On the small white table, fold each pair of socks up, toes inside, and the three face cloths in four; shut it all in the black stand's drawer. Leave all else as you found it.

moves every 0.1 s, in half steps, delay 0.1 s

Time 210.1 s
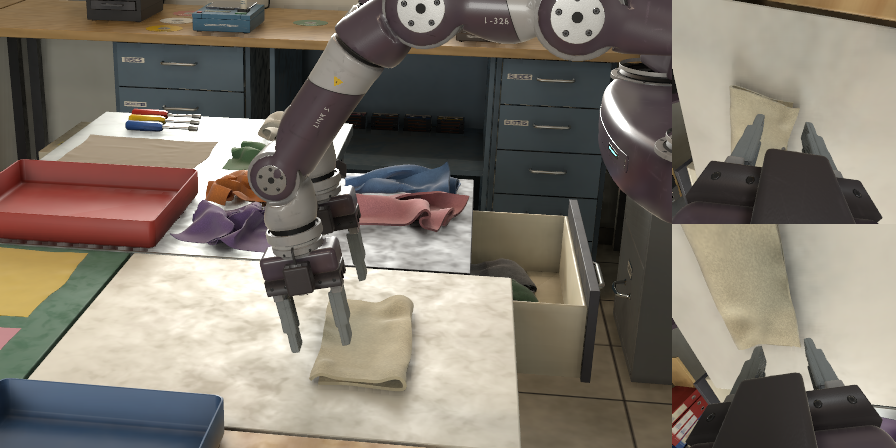C520 R503650608522597497403522512056e535542611 L498650554522597498403522512054e527541544

R499476502 L499476498
hold
L500498500
R500498500
R502496499 L502496499501502502500
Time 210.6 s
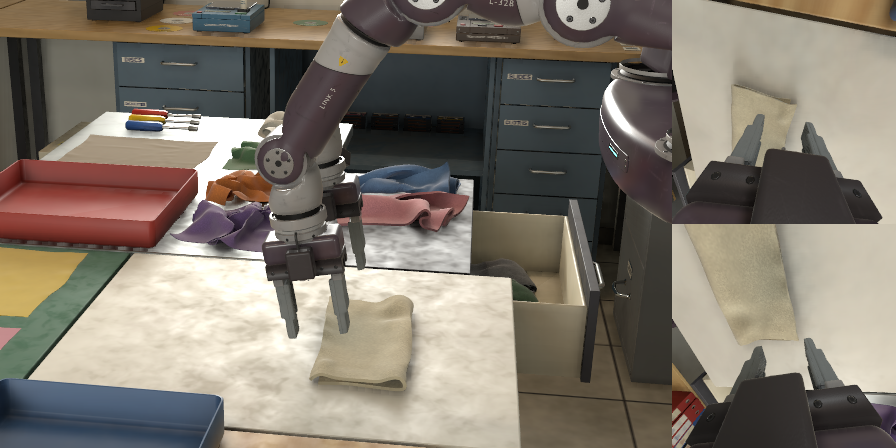C520 R503646608517598498402518512056e536535611 L497647554518598498402518512054e528535543

R505488497501508504500 L505484489501508504500
R506482493500514506500 L506472479502514509500
R507478492502518507500 L508468473502518509500
R507480490502518507500 L510468472502518509500
R506484487500520506500 L508470471500520506500
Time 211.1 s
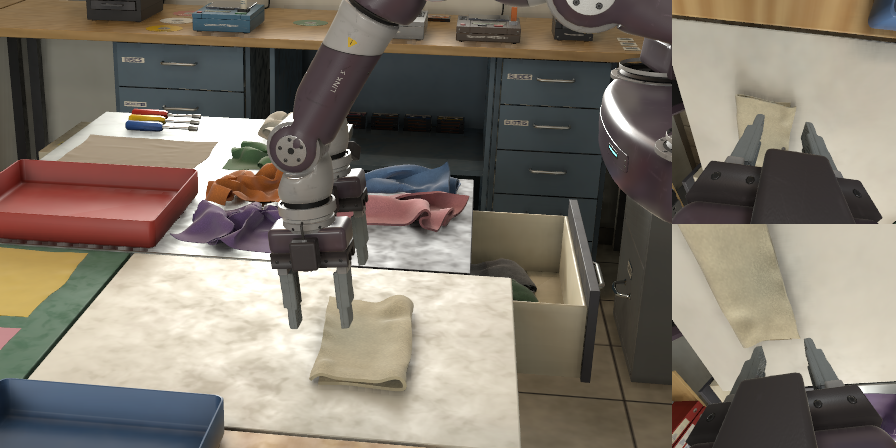C520 R503643607513599497403513522056e537531610 L498641550512599498403512522054e529528541

R506488485501520504500 L509472469501520504500
R509494484501522504500 L510476465501522504500
R509496482503524505500 L513476462501524504500
R509498478503526503500 L516478459501528502500
R508498471501526502500 L517478457501530502500
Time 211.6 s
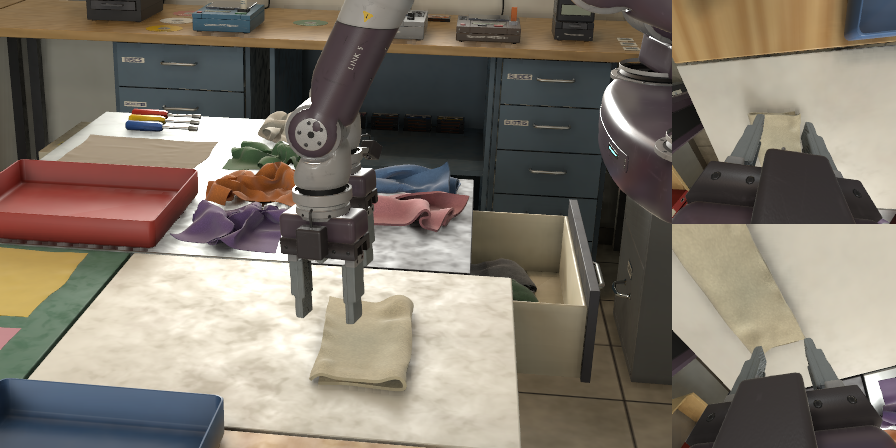C520 R505641603508600497409508542056e539526608 L501635541506600497409507542054e532518536

R508498467501528502500 L518478453501532502500
R508498465501528504500 L519478451501534502500
R509498461503530503500 L520480447499534502500
R510498459503530503500 L520480445499536502500
R508498459501532502500 L520480445501536502500
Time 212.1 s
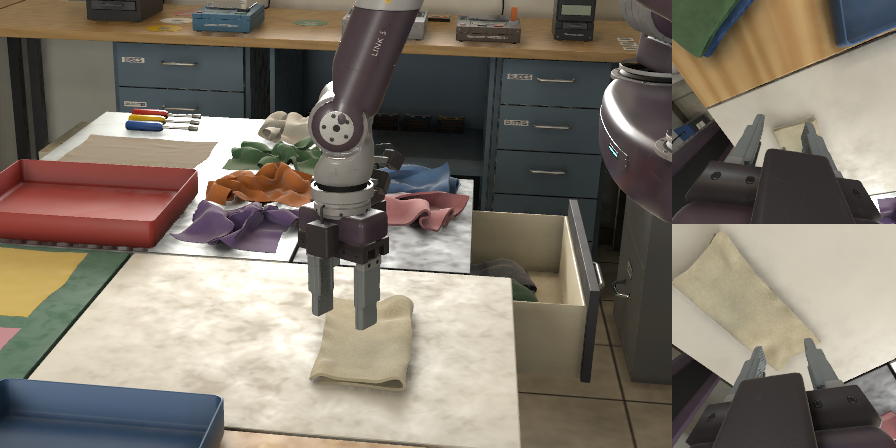C520 R507641593504600497423505564056e540524602 L505630528503600497426504567054e535510528

R508498459501530502500 L520482447502536501500
R508498459503530503500 L521482450502536501500
R508498459503530503500 L520482452500534500500
R508498459501530502500 L518484453499532502500
R508498459501528502503 L519486456500530500500
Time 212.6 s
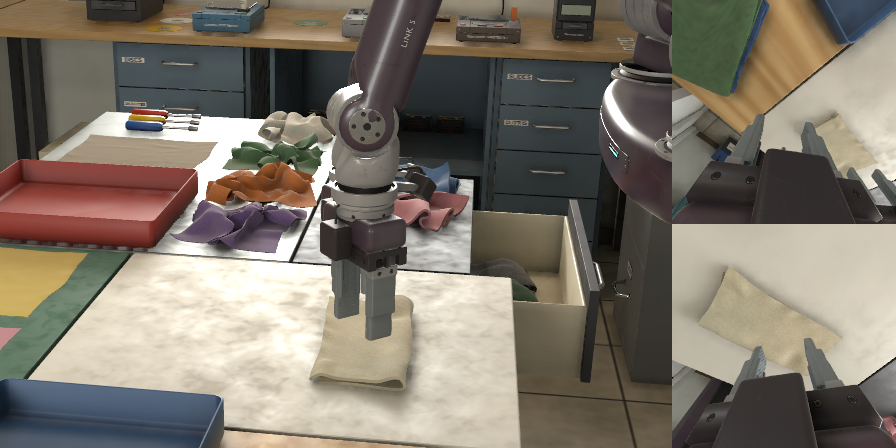C520 R508641582501600499444502583056e542524593 L510625514501600499452502587054e538505518

R507498462501526502500 L518486461502528501500
R506498466502526501500 L515488465502526501500
R505500468502524501500 L513490470500522500500
R505502470501524502500 L511492478500516500500
R505504470501522502500 L508494486500510500500
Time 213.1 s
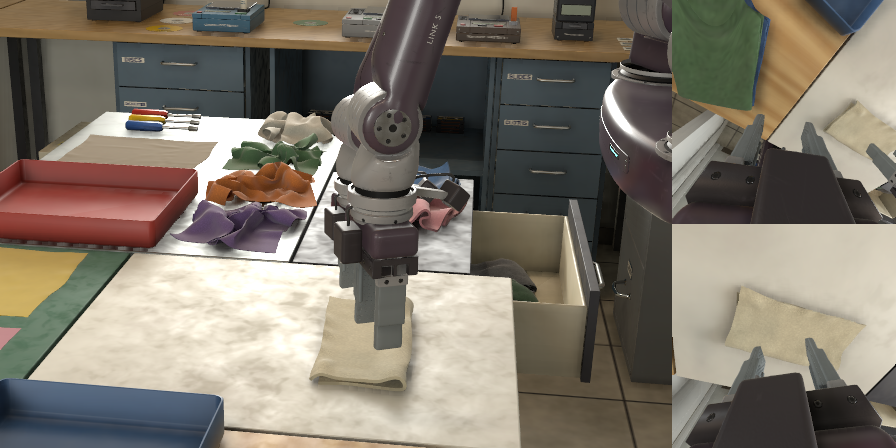C520 R509641572500600501465499594059e544525586 L514623505500600500473500596054e542502510

R507506471502522501500 L507496492498506499500
R506510473502522501500 L505496497498504499500
R504512472502522501500
R504514472502520501500 L502498501
R504516472503520503500
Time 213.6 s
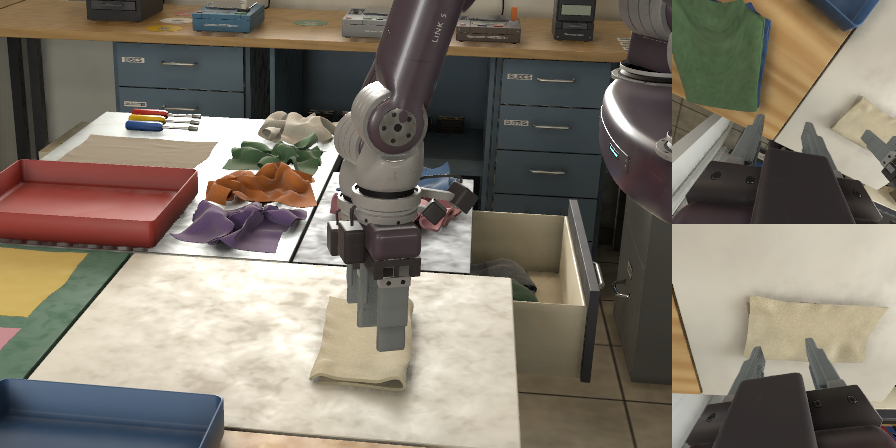C520 R510644564500600503485497599059e546529580 L515622503500600500478500597054e542501509

R505518474504520501500
R505518474502520501500
R504518474502518501500
R504520474502518501500
R504522474502518501500
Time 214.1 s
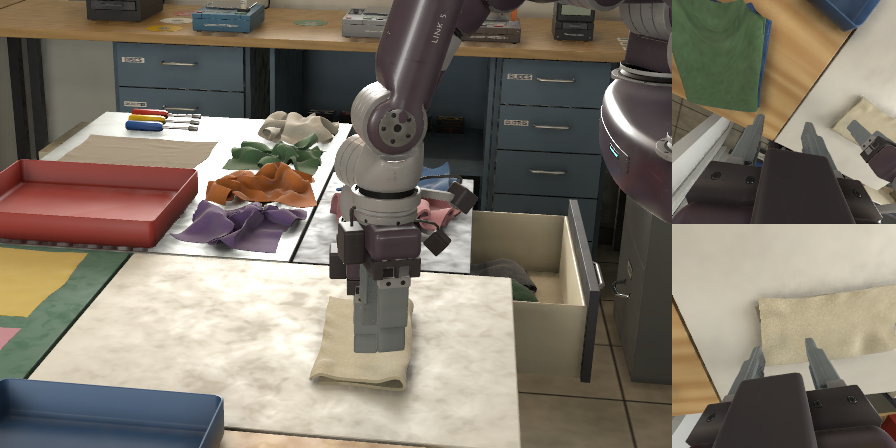C520 R511649557500600506503494600059e547536575 L514622503500600500478500597054e542501509

R502520478502516501500
R504512487
hold
R502498501498500501500
hold
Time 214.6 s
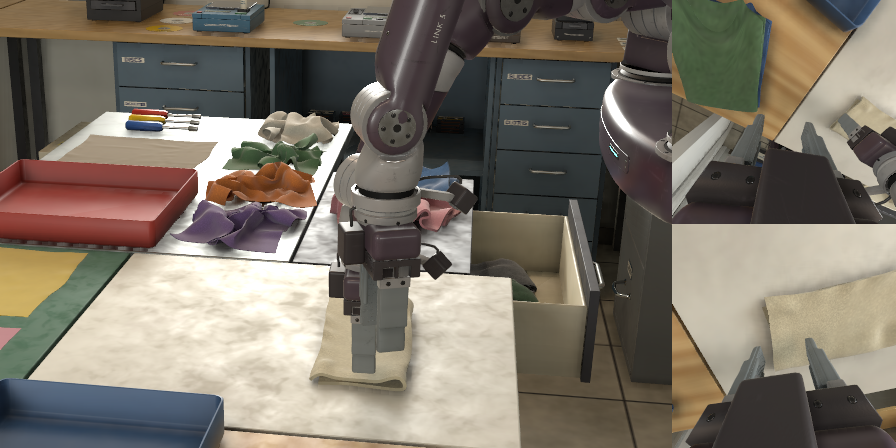C520 R511653552501600507512492599059e548542571 L514622503500600500478500597054e542501509

R501498502
hold
hold
R499508504
R498516508502500501500
R498520508
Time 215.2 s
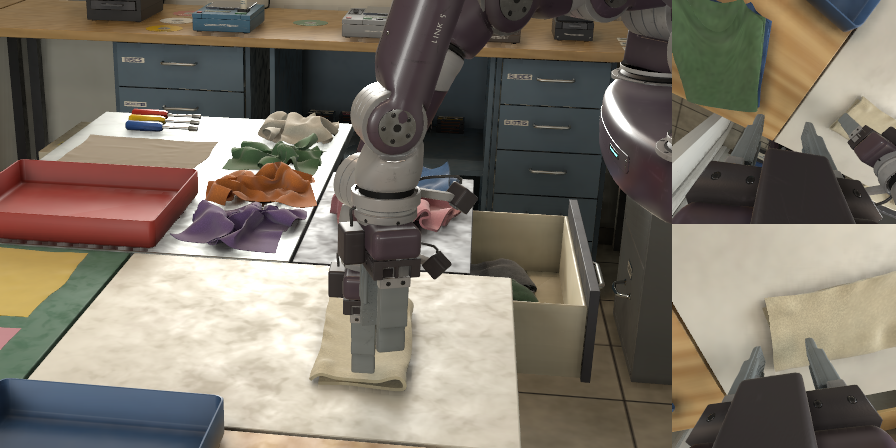C520 R511654553501600507512493599059e548542572 L514622503500600500478500597054e542501509

R498518506
R501518504
R499514504500500500500
R501514502
R501512502
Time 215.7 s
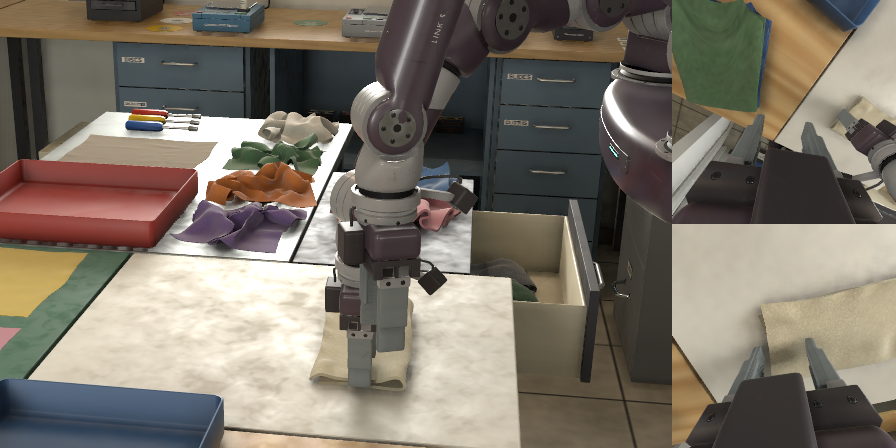C520 R510659554501600508512492599059e547548572 L514622503500600500478500597054e542501509

R502510501
R501508502
hold
hold
R503504505
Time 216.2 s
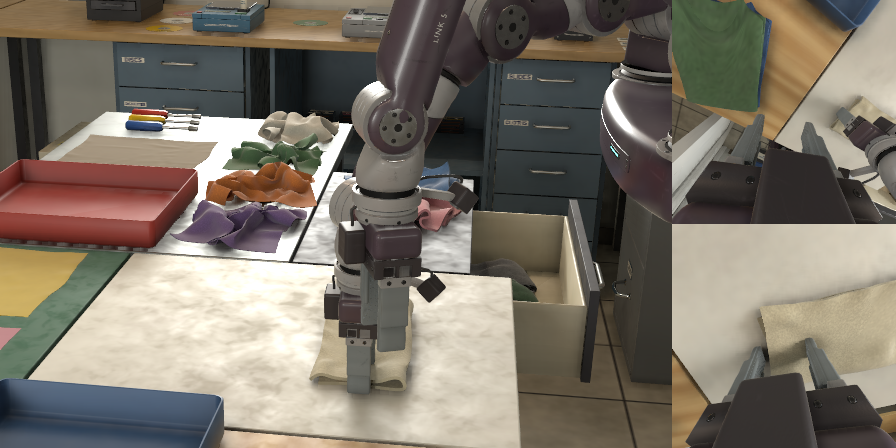C520 R510661554501600508512492599059e547550572 L515622503500600500478500597054e542501509

R503504509500500500491
R505504512
R505504512500500500493
R504504514
R504504514498500499490
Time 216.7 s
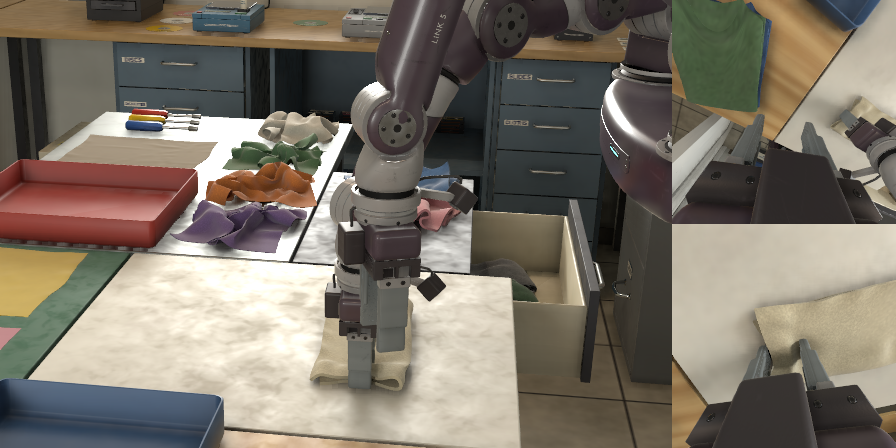C520 R510661555501600508512491599043e547550573 L514622503500600500478500597054e542501509

R504504514498500499490
R505504512498500499494
R505504512
R505504512500500500492
R506504514
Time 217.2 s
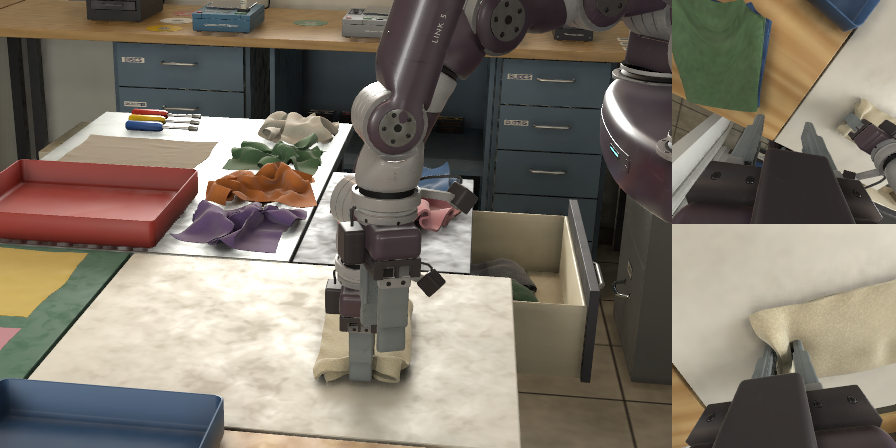C520 R510661557501600508512492599027e546548574 L515622503500600500478500597054e542501509

R505504512500500500493
R505504510
R504504507500500500493
R504504507500502500493
hold
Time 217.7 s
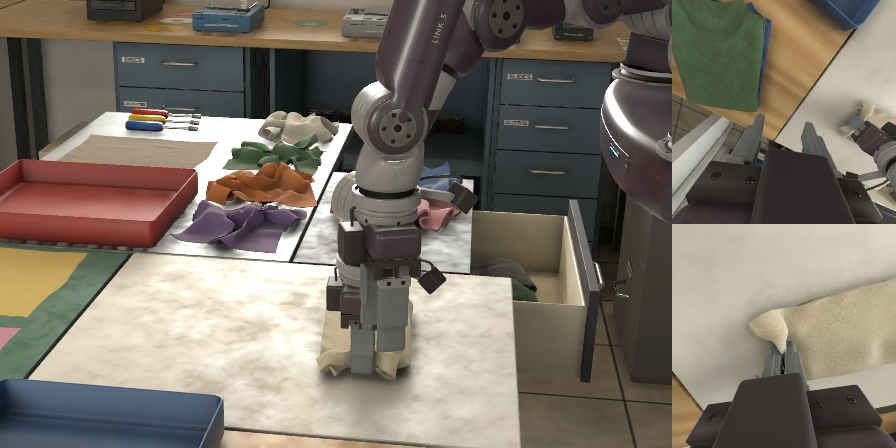C520 R510660559501600508512492599009e546547575 L515622503500600500478500597054e542501509

hold
hold
hold
R505492506498500499500
R505480506496500499500
R504472507494500500500
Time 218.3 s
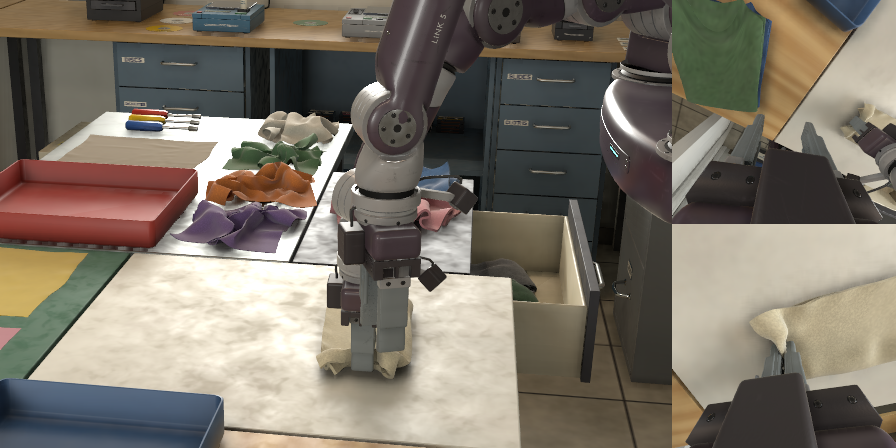C520 R510659560501600507512493599008e546546575 L514622503500600500478500597054e542501509

R503468509491500502500
R504468514491500502500
R504468516491500502500
R503466520489500501500
R505464524487500500500
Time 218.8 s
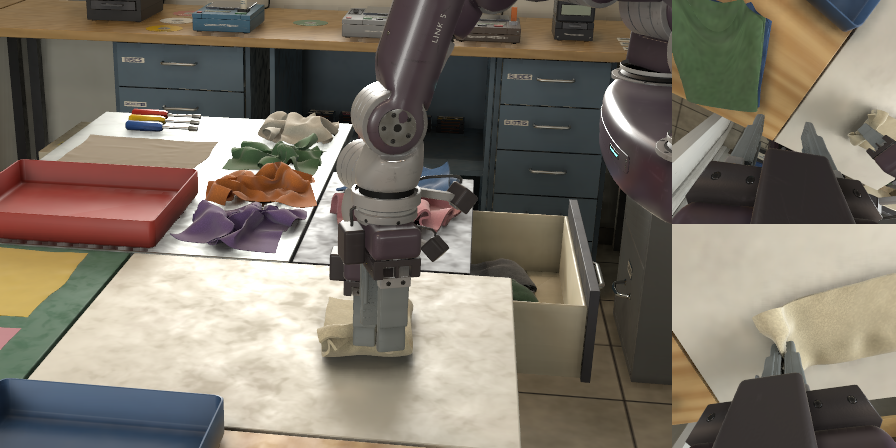C520 R511652563499600500512500599008e545537578 L515622503500600500478500597054e542501509

R507464533485500500500
R507464540484500499500
R508472544483500501500
R507480546483500501500
R507490546481500501500e486486554 Le500502500
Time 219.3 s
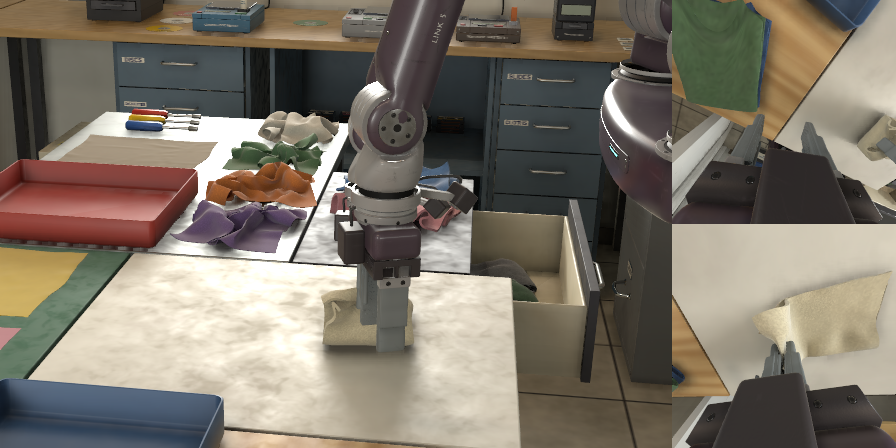C520 R512644572498599486512514598008e544526589 L514622503500600500478500597054e542501509

R507498548479500502500
R508506550480500503500
R508506550480500503500
R505506545480500505500
R505508539480500503500
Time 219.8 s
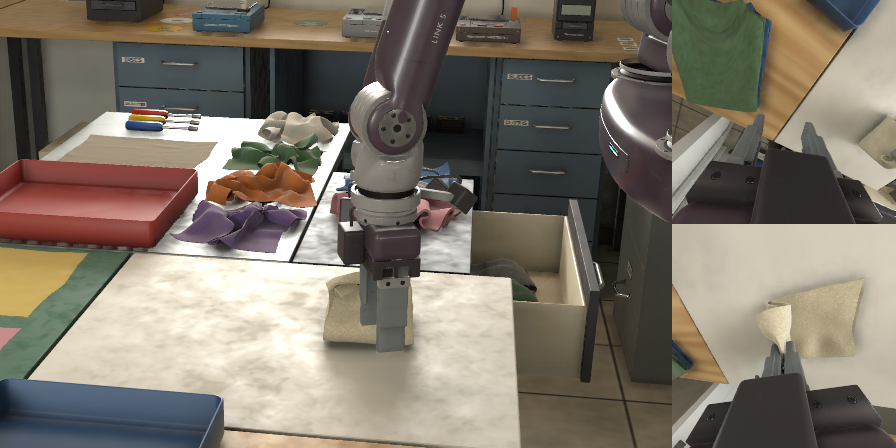C520 R514644585496595469512531594008e542525604 L514622503500600500478500597054e542501509

R507512533483498501500
R507514527485500502500
R505516524485500502500
R504516522485500502500
R505518520487500502500
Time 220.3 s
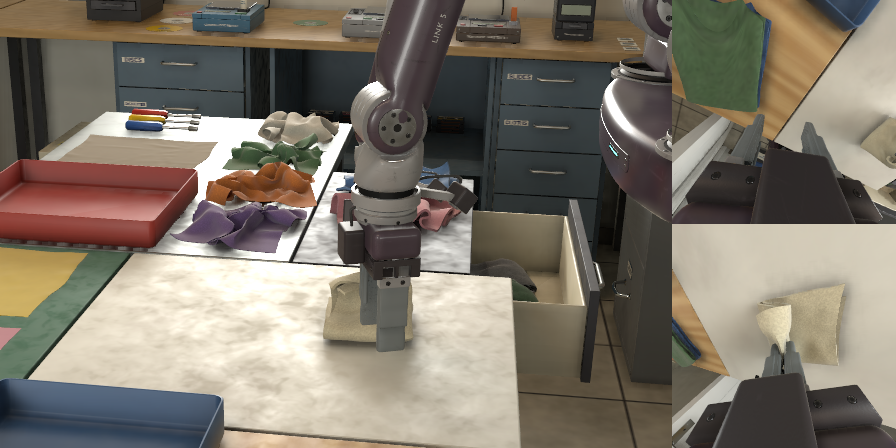C520 R515648592495590456511544589008e541530616 L514622503500600500478500597054e542501509

R504522516489500503500
R505524512489500503500
R502522507491500502500
R503514503
R501504502498502501500
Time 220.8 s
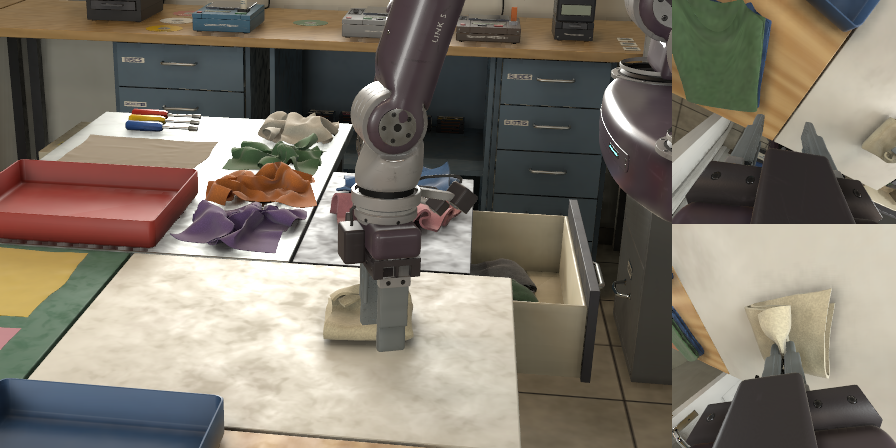C520 R515654595494585448510552585008e541539623 L514622503500600500478500597054e543501509

hold
R502498501
hold
hold
R501498502500498500507
R503498505
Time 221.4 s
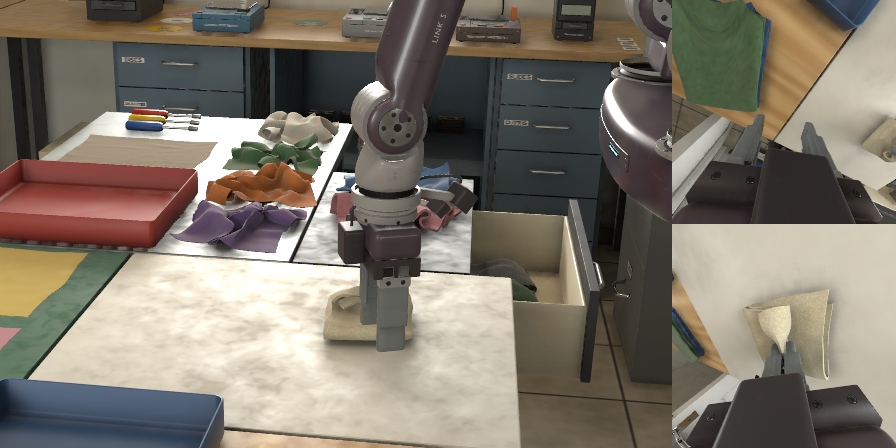C520 R515654596493585448511553584008e541540623 L514622503500600500478500597054e542501509

R503500509502500499515
R504500514504500499500
R503498518506500500516
R505498520508500500500
R505498518509500498506
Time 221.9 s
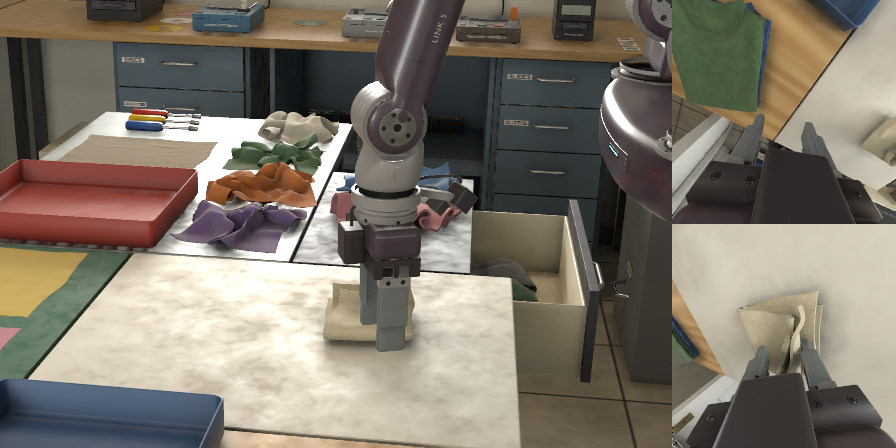C520 R515654599494587451510550586046e541539624 L514622503500600500478500597054e542501509

R505496518509500498500
R503492518511500499506
R503488518513500500500
R504482516515500498506
R506478516515500498500
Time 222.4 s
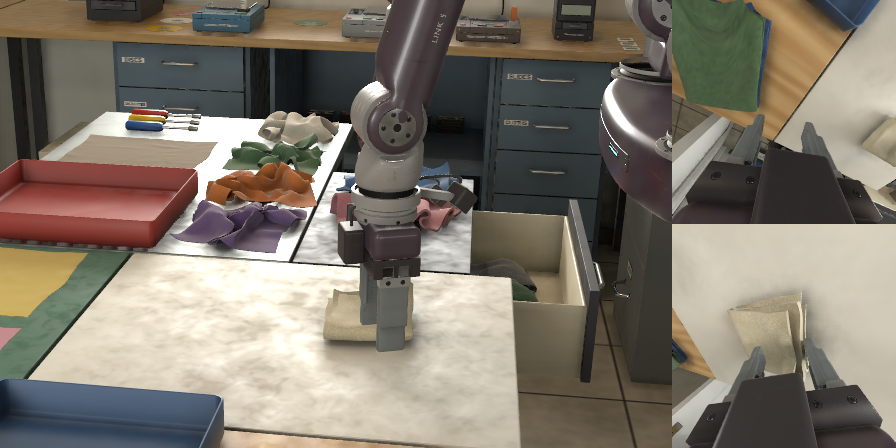C520 R516653604495591459511541590064e541535624 L514622503500600500478500597054e542501509

R505474518518500497506
R505472518518500497500
R504470516517500499500
R503480511513500500500
hold
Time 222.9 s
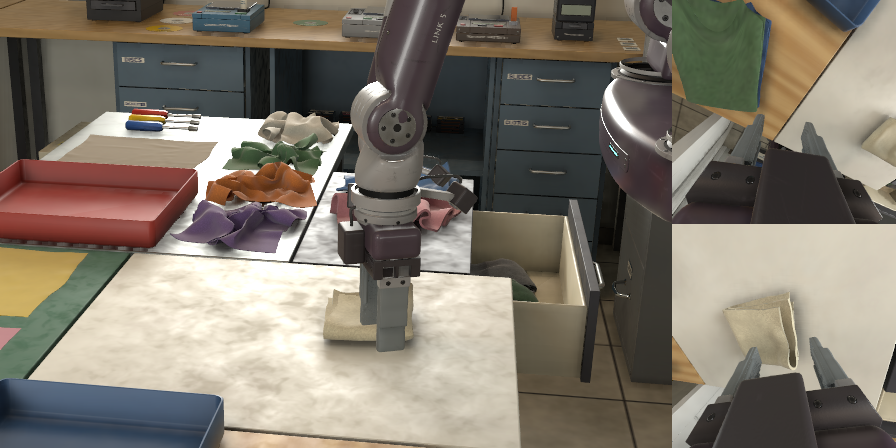C520 R516646608496596473512527596070e542526621 L514622503500600500478500597054e542501509

hold
hold
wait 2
R504498499
hold
R504500501
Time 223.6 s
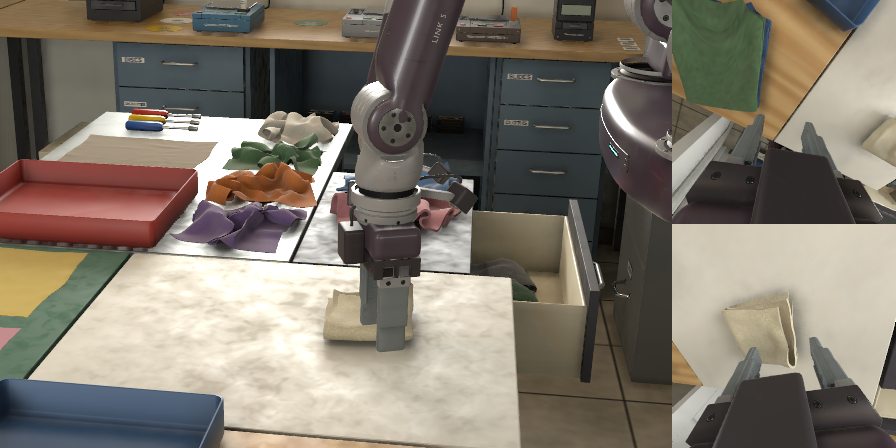C520 R517646608496597474512526596070e542525621 L514622503500600500478500597054e542501509

hold
hold
hold
R499500489507500498506
R496502478513500498512
R495504474515500498500
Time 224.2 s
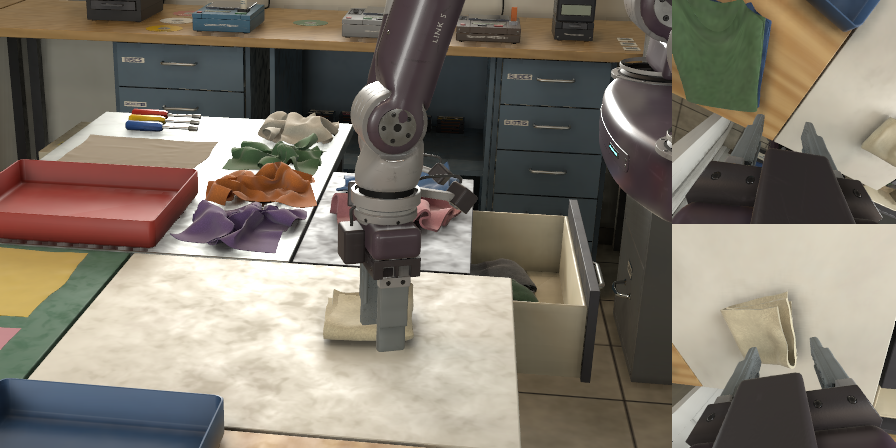C520 R517646608497597476512524596076e542525619 L515622503500600500478500597054e542501509

R497506476515500498506
R497506480513500498500
R498508485511498499506
R497510489508500500500
R500512492
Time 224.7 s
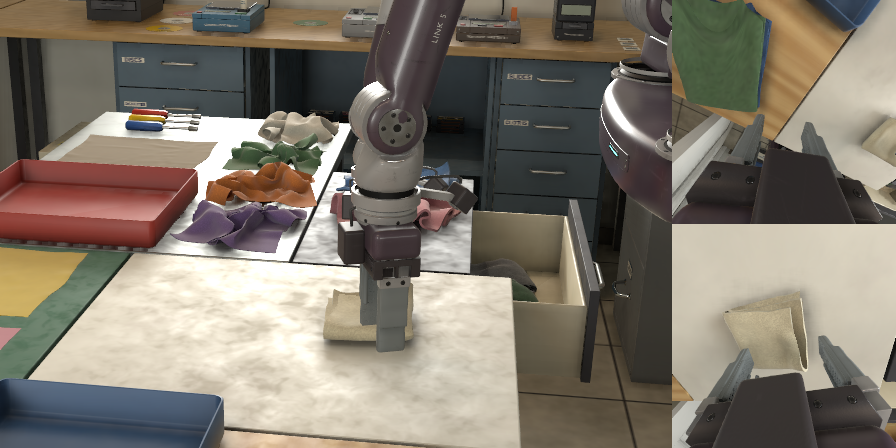C520 R515648602499599488512512599094e539526610 L514622503500600500478500597054e542501509

R502516494502500501500
R503520497
R501526498
R502530501
R502528501
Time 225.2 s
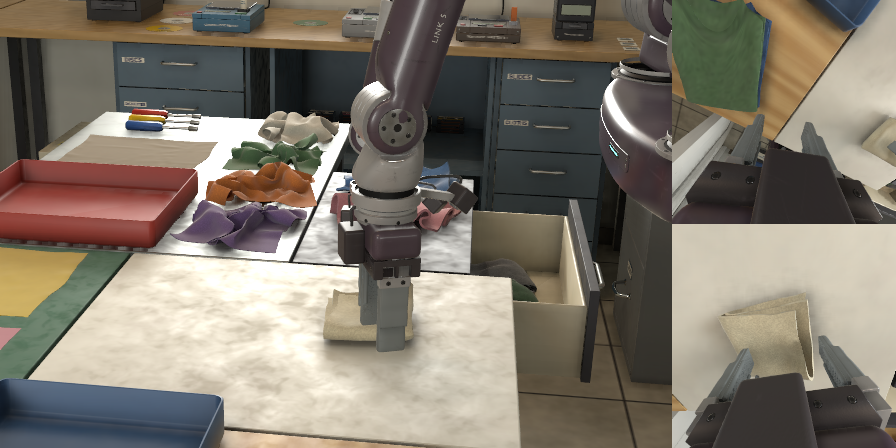C520 R515653600499600491512509599094e538530607 L514622503500600500478500597054e542501509

R502524501
R502518501
R502514501
R502512501
R502510501
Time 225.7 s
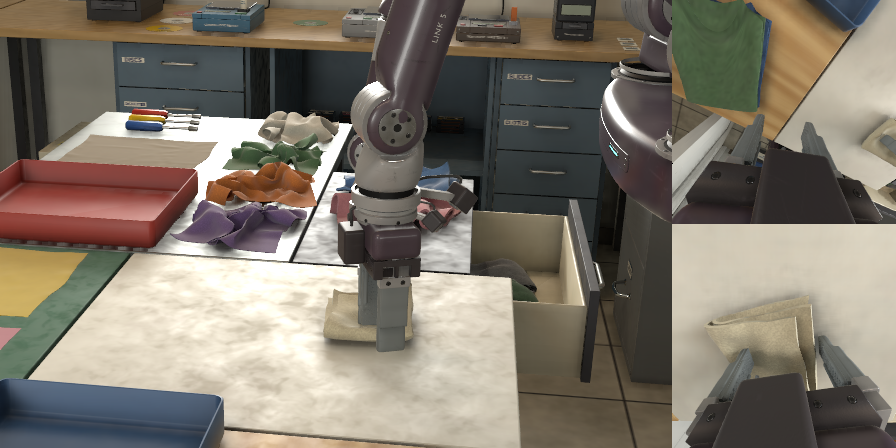C520 R514659600499600491512510599094e537536607 L514622503500600500478500597054e542501509

hold
hold
R503504503
hold
R504504501502500501497
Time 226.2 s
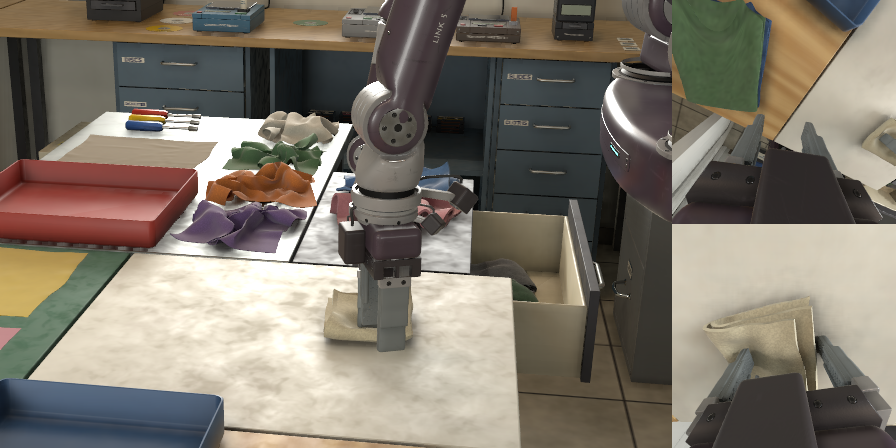C520 R514660600499599490512510599094e537537607 L515622503500600500478500597054e542501509

R502504499500500500500
R502502499500502500497
R503502497498502501500
R503502497498500501497
R506502495498500501500
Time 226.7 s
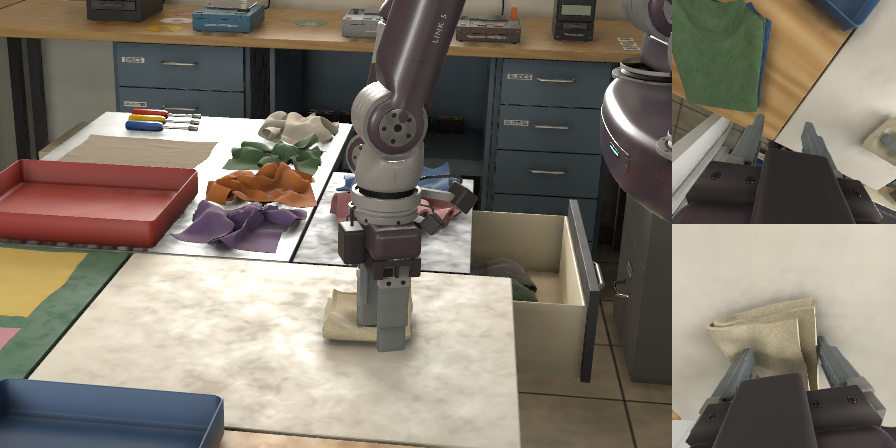C520 R514660599498599488512512598088e537537608 L515622503500600500478500597054e542501509

R504502495496500501497
R504502495
R504502495496500499497
R504502493494500500500
R504502493494500500497
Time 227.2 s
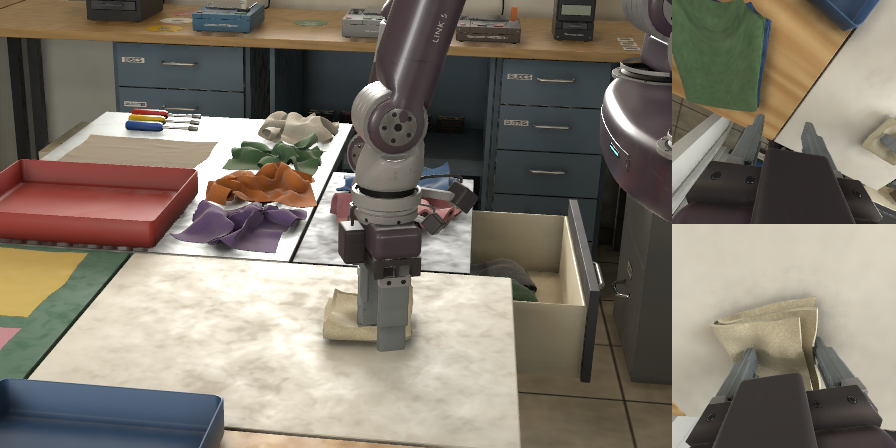C520 R514660598498599485512515598080e538537608 L515622503500600500478500597054e542501509

R502502492
R502502494496500499497
R502502494
R501500496496498499497
hold
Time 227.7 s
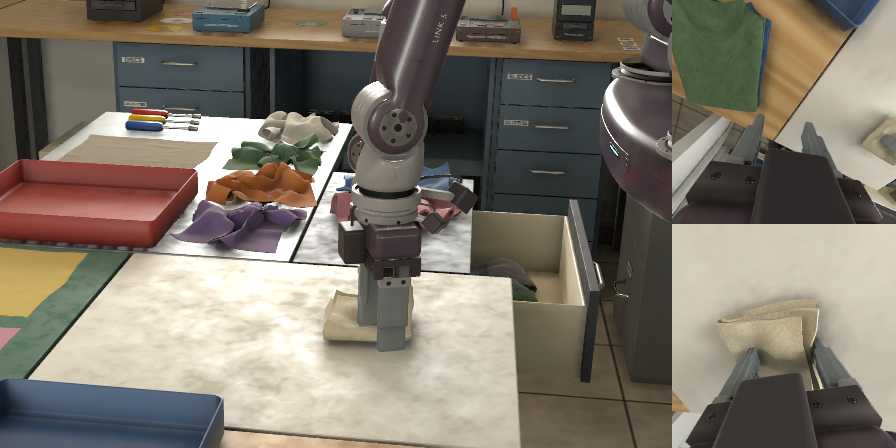C520 R514660597497598483513518598075e538538609 L515622503500600500478500597054e542501509

R502502499498500501497
hold
R502500501500500500497
hold
R502500501498500499497
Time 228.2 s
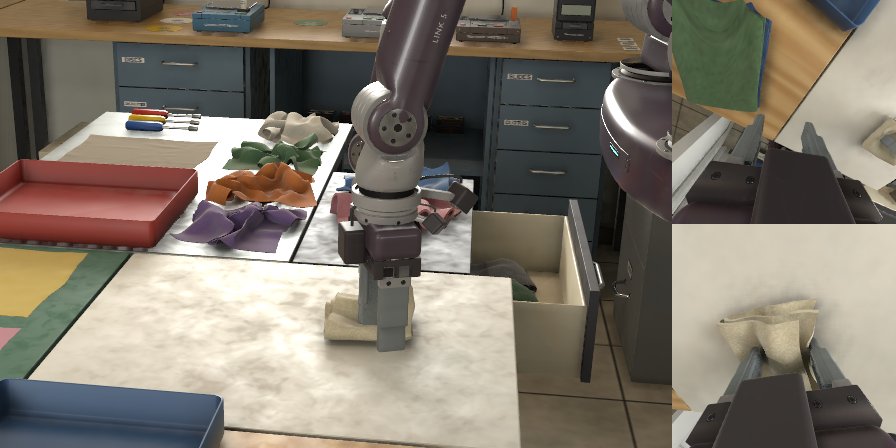C520 R514660597497598482512519598067e538538609 L515622503500600500478500597054e542501509

hold
R504500501500500500497
hold
R502500501500500500497
hold
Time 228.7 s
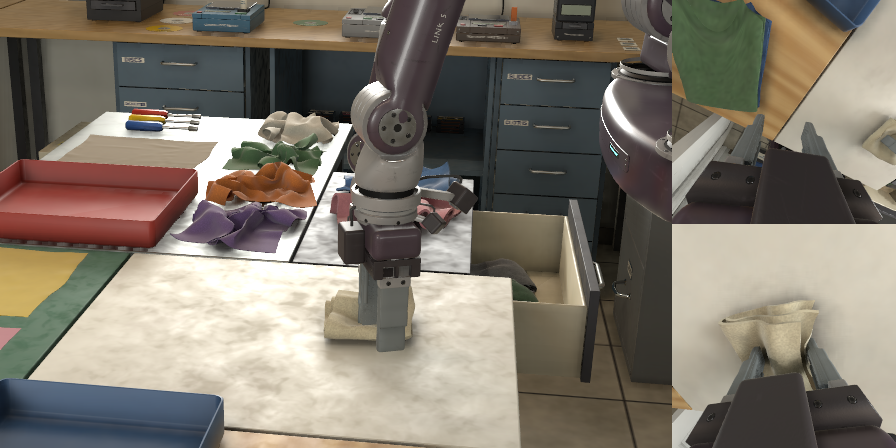C520 R514660596498598481512519597061e538538609 L514622503500600500478500597054e542501509

R501500502502500501497
hold
R504500501500500500497
hold
R501500502500500500497
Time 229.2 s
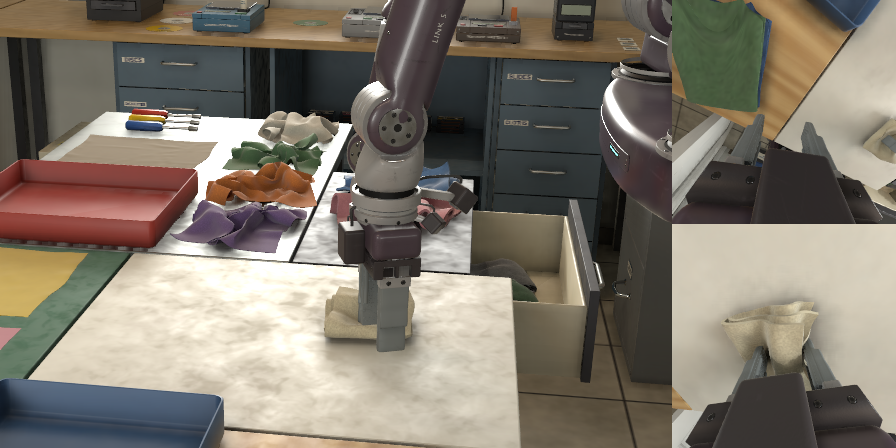C520 R514660596498598481512519597052e538538609 L515622503500600500478500597054e542501509

R501500502
R502500501502500501497
hold
R503502503500500500497
R503502503
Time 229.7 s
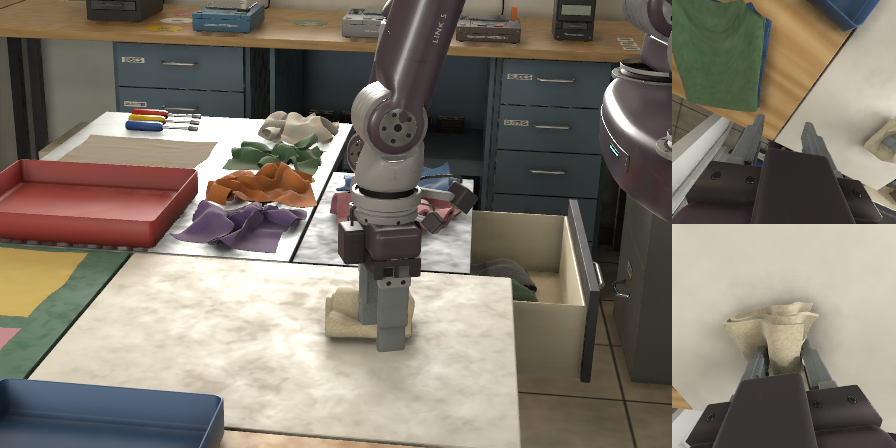C520 R514660596498598481512519597047e538538609 L515622503500600500478500597054e542501509

R503502503500502500497
hold
R502502501502500501497
hold
R503502503502500501497
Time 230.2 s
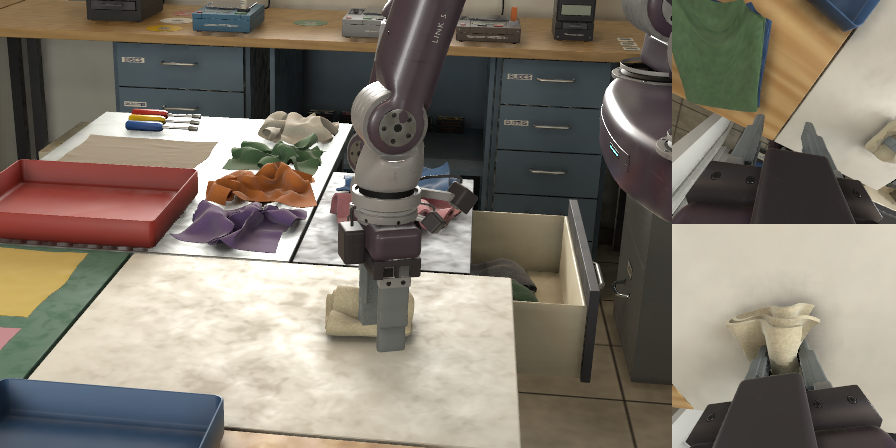C520 R514660596498598480512520597040e538538609 L515622503500600500478500597054e542501509

R503502503
R503502503500500500497
hold
R504502501502500501497
hold
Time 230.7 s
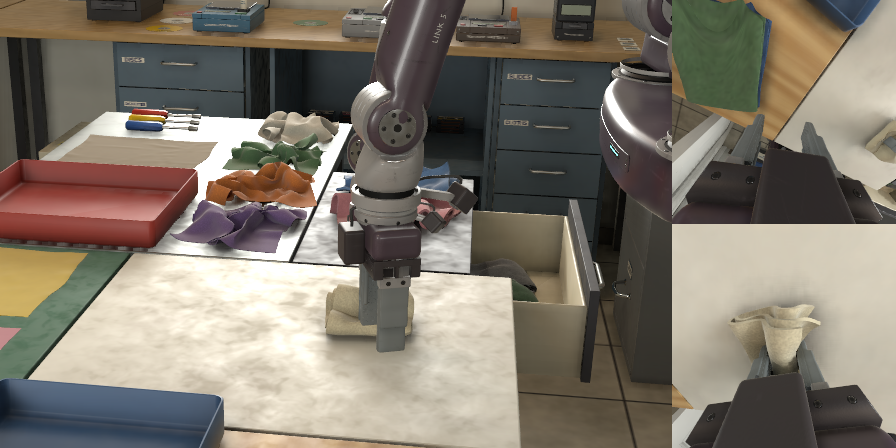C520 R514659596497598480512520597036e539538609 L515622503500600500478500597054e542501509

R503504503502500499497
R503504503
R503504503500500500497
hold
R503504503502500501497
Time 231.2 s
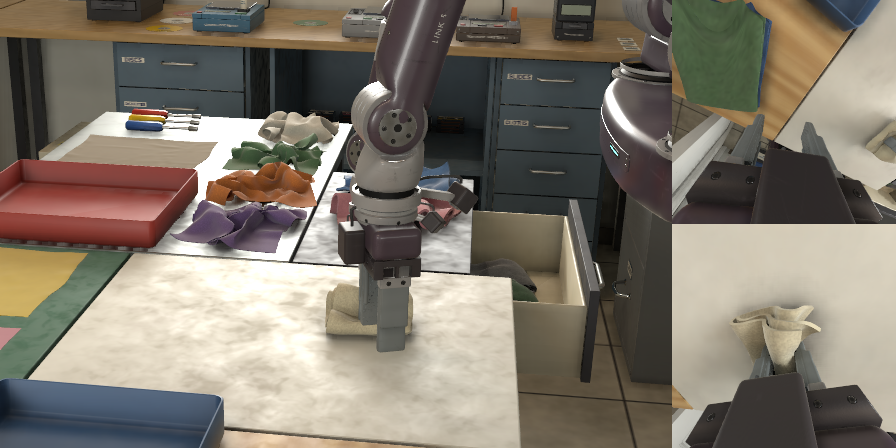C520 R514659596498598481512520597031e538538609 L515622503500600500478500597054e542501509

hold
R504504501502500501497
hold
R503504503501500498497
hold
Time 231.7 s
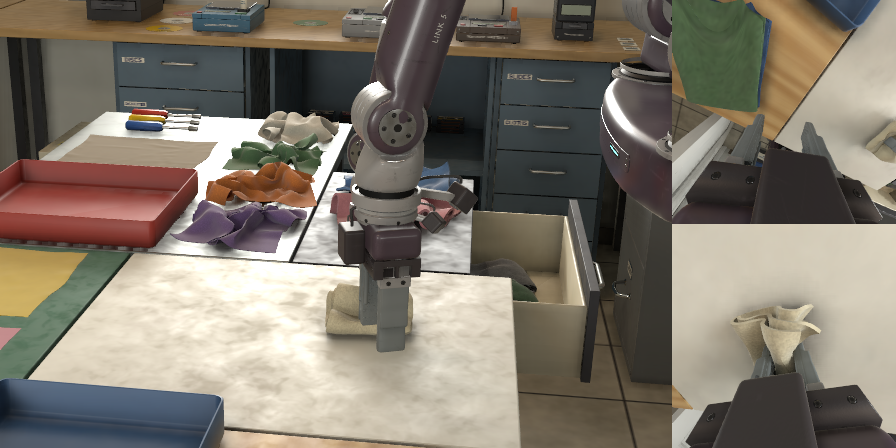C520 R514659596497598481512520597029e539538609 L515622503500600500478500597054e542501509

R503504503502502501497
hold
R503504503502500501497
R503502503
R503496503
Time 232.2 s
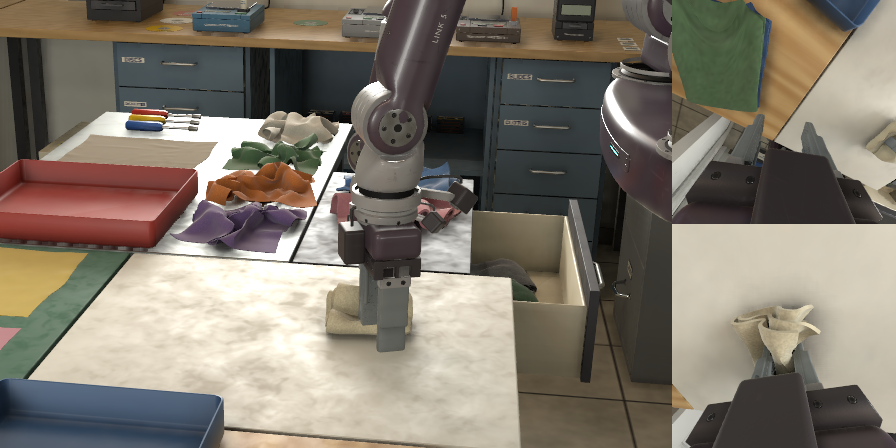C520 R514659596497598481512520597028e538538609 L515622503500600500478500597054e542501509

R503492503502500501497
R503488503
R505482504500500500497
R507478506
R509476511502502501497
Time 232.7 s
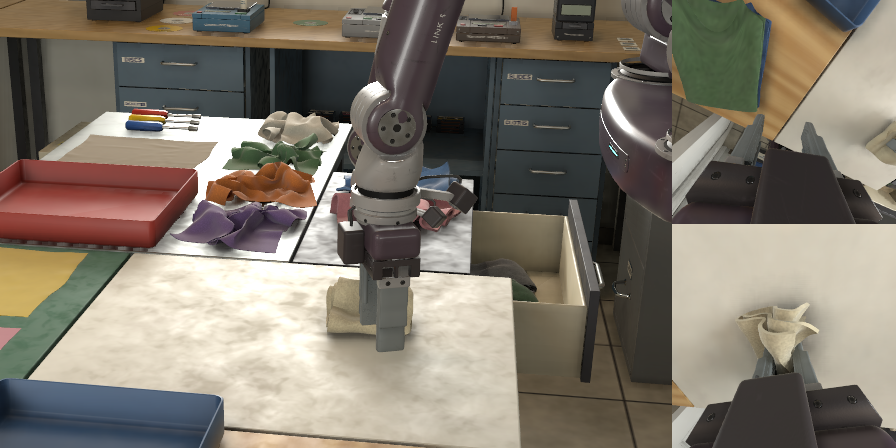C520 R514657597497598481512519597026e539535609 L514622503500600500478500597054e542501509

R513472519502500499500
R517468526502500499497
R522466531502500499500
R525464535502500499497
R526460539502500499500
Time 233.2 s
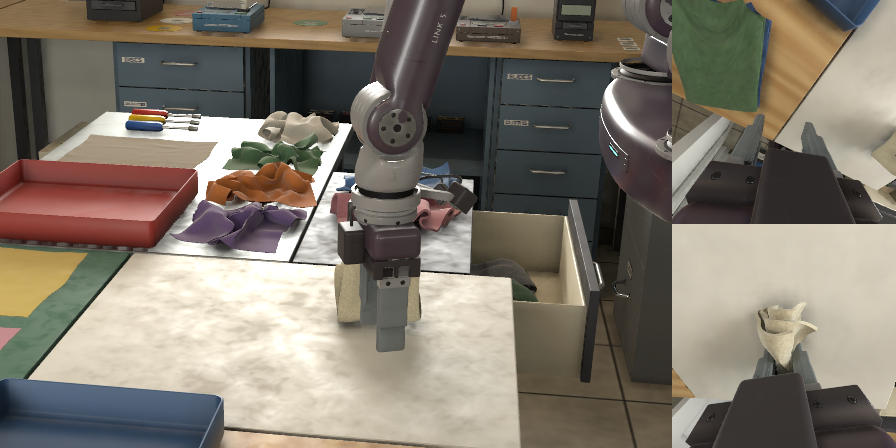C520 R517649602498598483512517598025e541527612 L514622503501600500478500597054e542501509

R522468531
R514484517502500499500
hold
hold
hold
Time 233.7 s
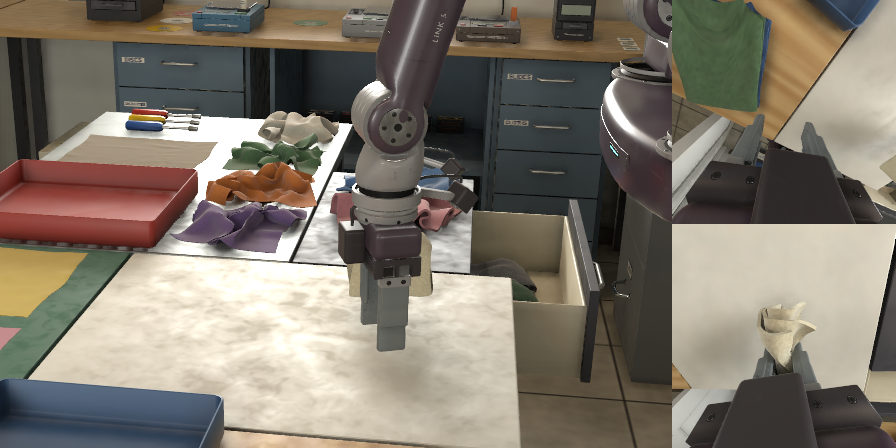C520 R521643608498599484512516598025e543521616 L515622503500600500478500597054e542501509

hold
hold
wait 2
R522492531502500501500
R543486565504500501500
R554484578506500500500
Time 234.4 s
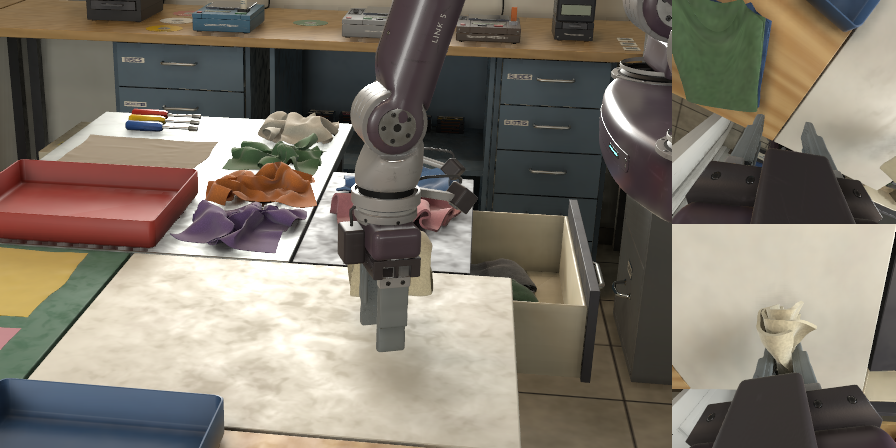C520 R522643610498599485512515598025e544520617 L514622503501600500478500597054e542501509

R557488575506500500500
R558490571506500500500
R559492569
R559494568505500497500
R559498563505500497500
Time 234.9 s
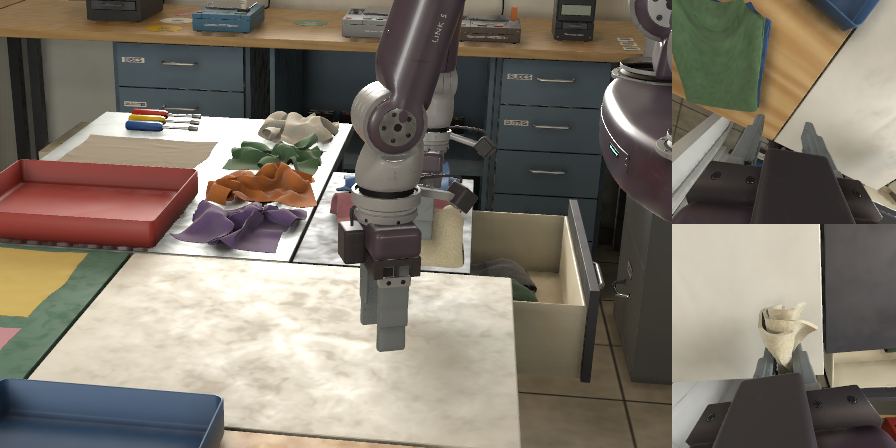C520 R536640629498599489512511599025e552515631 L515622503501600500478500597054e542501509

R559498561505500497500
R558498559504500499500
R559498555
R560500551
R564502550
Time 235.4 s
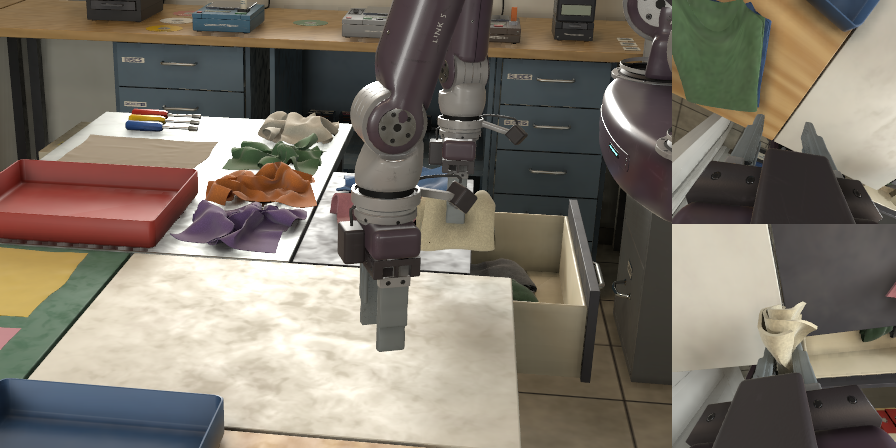C520 R550640645498600492513508599025e562514643 L514622503501600500478500597054e542501509

R568506551
R573510551
R576514547
R574518545
R568520539
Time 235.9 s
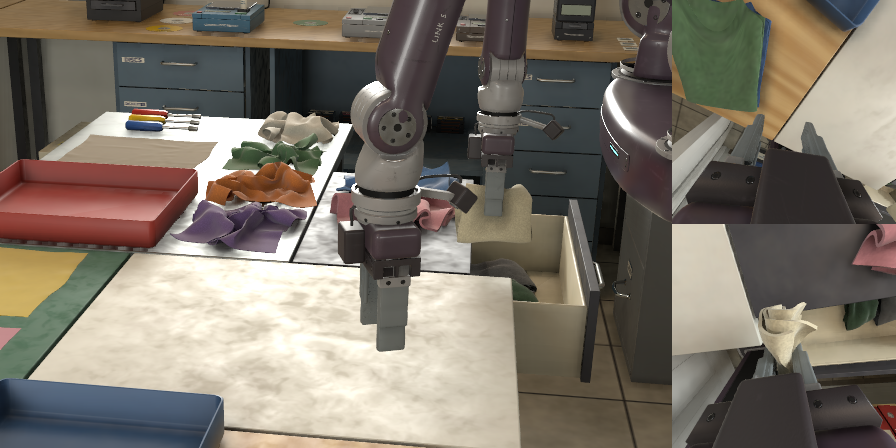C520 R568642659499600492513508599025e576516655 L515622503500600500478500597054e542501509

R554524528
R538526520
R524530511
R514534502
R509542498500500500500
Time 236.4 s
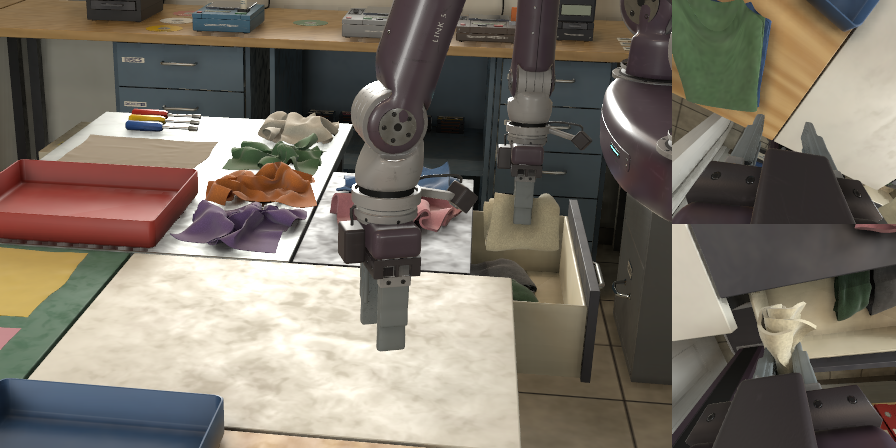C520 R580649666499600492513508599025e585522662 L515622503500600500478500597054e542501509

R507550498498500501500e502552513
R506556500496500501500e501558517 Le498500499
R506560500496500501500e502562513 Le496498499
R504560499496500501500
R505560497495500503500
